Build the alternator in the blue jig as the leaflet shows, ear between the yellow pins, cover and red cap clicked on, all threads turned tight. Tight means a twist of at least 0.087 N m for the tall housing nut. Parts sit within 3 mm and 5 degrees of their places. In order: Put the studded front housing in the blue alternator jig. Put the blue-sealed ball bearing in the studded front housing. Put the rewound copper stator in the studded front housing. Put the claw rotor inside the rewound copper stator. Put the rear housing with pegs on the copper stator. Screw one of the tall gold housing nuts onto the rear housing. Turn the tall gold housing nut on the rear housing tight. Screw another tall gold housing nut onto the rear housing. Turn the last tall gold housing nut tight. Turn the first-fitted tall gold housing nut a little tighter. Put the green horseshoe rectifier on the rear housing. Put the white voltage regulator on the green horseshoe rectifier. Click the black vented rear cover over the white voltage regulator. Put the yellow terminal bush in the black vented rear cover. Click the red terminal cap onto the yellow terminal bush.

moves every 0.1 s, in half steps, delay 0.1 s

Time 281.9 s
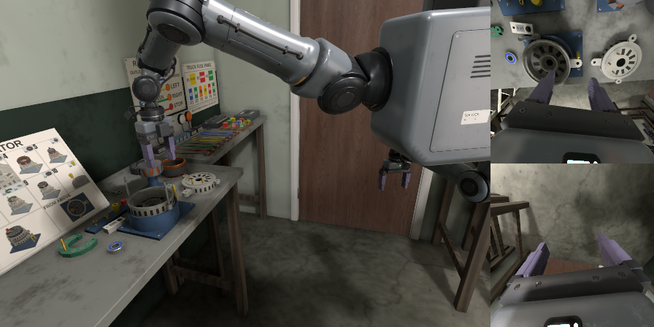C522 R652649516500600500400500495094e666600426 L431572438500600500559500581064e472480380

hold
L498500499
hold
hold
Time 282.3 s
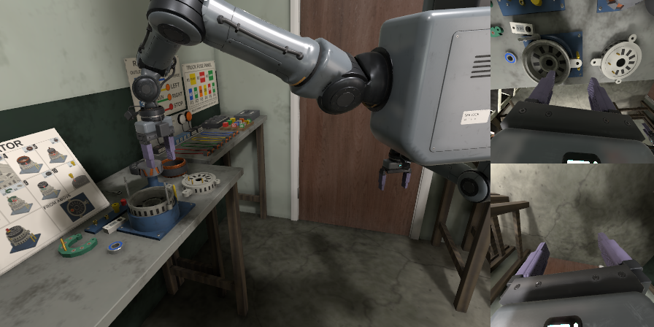C522 R652649516500600500400500495094e666600426 L431572438500600500559500581064e472480380

R500504500 L500504500
R500516500e500516500 L500516500e500516500
R500532500e500534500 L500532500e500534500
R501544498e500542500 L501544498e500544500
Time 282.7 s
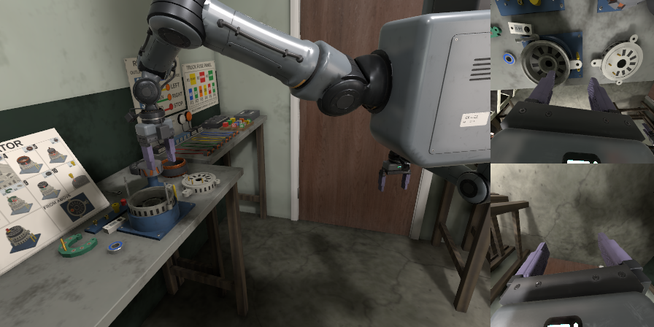C522 R652651516500600500400500495094e666601426 L430575438499600500559500581064e472482380

R500548500e500542500 L500548500e500542500
R500546500e500542500 L500544500e500542500
R500534500e500542500 L500534500e501538498
R500516500e500528500 L500518500e503524499
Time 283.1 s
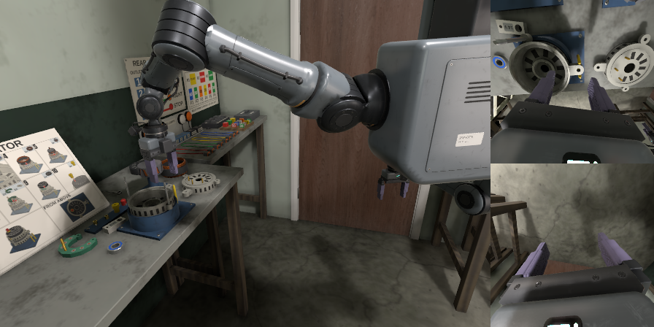C522 R652662516500600500400500495094e666611426 L431585438500600500559500581064e472491380

L500504500
hold
hold
hold
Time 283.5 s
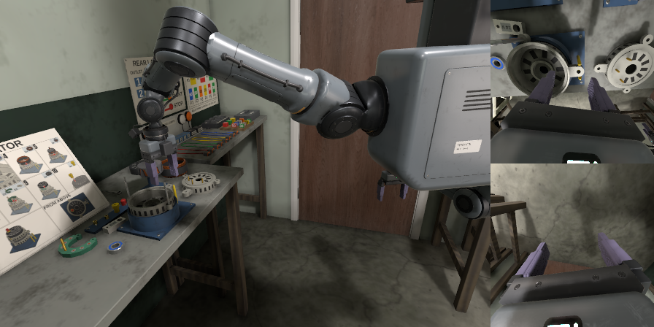C522 R652662516500600500400500495094e666614426 L431586438499600500559500581064e473494380

L493502484
L484500465500500500495
L469500439
L460500417500500500492
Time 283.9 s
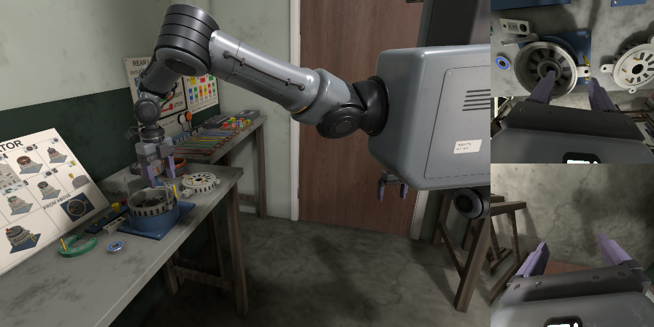C522 R652663516500600500400500495094e666614426 L428586433500600500559500581064e473493379

L455500405
L452498403
L453500401
L453502404
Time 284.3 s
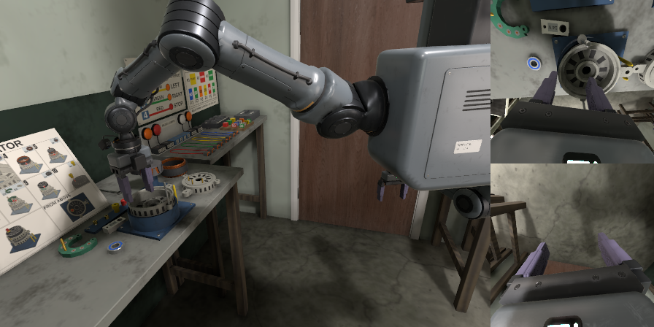C522 R652663516500600500400500495094e666614426 L418586412500600500559500581056e477491373

L456512407
L460526419
L474550447
L487566471
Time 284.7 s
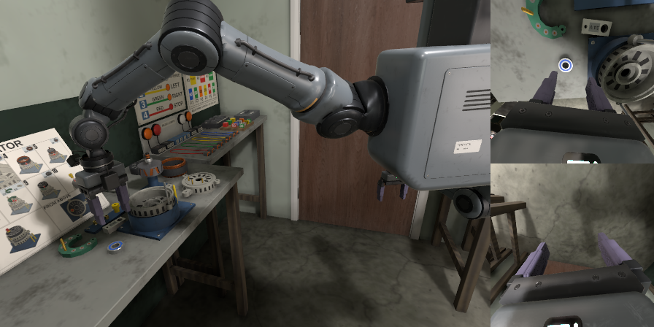C522 R652663515500600500400500495094e666614426 L409590393500600500559500581056e477492370

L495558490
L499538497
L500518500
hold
